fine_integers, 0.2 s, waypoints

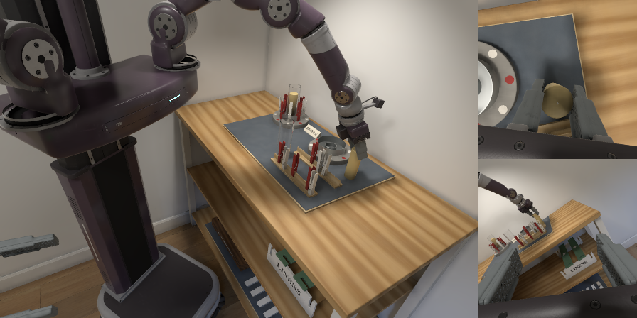R 259 -346 1019, 60 79 -7, 72 -58 -38, 94. L 568 418 932, 33 26 -91, 63 -78 0, 35. Base. Camera 625 -408 1408, -42 70 -57, 85 52 2
25867,-34585,101892,-17729,-4808,-13595,9400,56847,41848,93151,-27686,-9717,-6080,3478,0,0,0

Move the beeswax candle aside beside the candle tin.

25874,-34637,101919,-17729,-4818,-13603,9400,56900,41869,93171,-27721,-9656,-6068,4579,20,-1,-15
